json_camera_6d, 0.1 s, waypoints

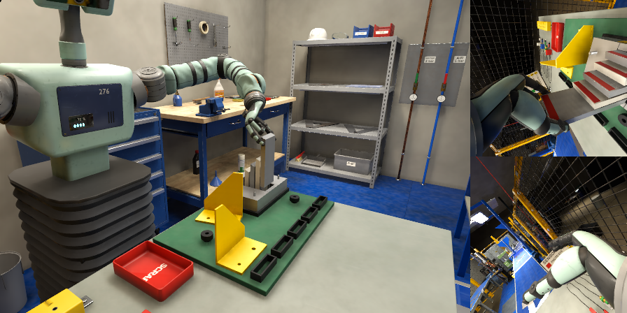R -285 -256 403, 100 7 4, 2 32 -95, 81, tips 13 -10 103, 18 89 104, 3 90 105. L 90 -47 805, 58 80 -16, 56 -25 79, 35, tips 14 -6 104, 15 -70 106, 6 -37 53. Base. Camera 401, 0 -95 -30
{"right": {"position": [-0.285, -0.256, 0.403], "rotation": [0.077, -0.946, -0.316, 0.020, 0.318, -0.948], "gripper": 0.081, "thumb": [0.013, -0.010, 0.103], "index": [0.018, 0.089, 0.104], "middle": [0.003, 0.090, 0.105]}, "left": {"position": [0.090, -0.047, 0.805], "rotation": [-0.590, 0.551, 0.590, 0.560, -0.248, 0.791], "gripper": 0.035, "thumb": [0.014, -0.006, 0.104], "index": [0.015, -0.070, 0.106], "middle": [0.006, -0.037, 0.053]}, "base": [0.000, 0.000, 0.000]}

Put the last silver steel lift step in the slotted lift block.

{"right": {"position": [-0.285, -0.257, 0.403], "rotation": [0.076, -0.946, -0.316, 0.019, 0.318, -0.948], "gripper": 0.081, "thumb": [0.013, -0.010, 0.103], "index": [0.018, 0.089, 0.104], "middle": [0.003, 0.090, 0.105]}, "left": {"position": [0.089, -0.050, 0.805], "rotation": [-0.585, 0.553, 0.593, 0.560, -0.253, 0.789], "gripper": 0.020, "thumb": [0.015, -0.041, 0.097], "index": [0.016, -0.037, 0.096], "middle": [0.006, -0.037, 0.053]}, "base": [0.000, 0.000, 0.000]}
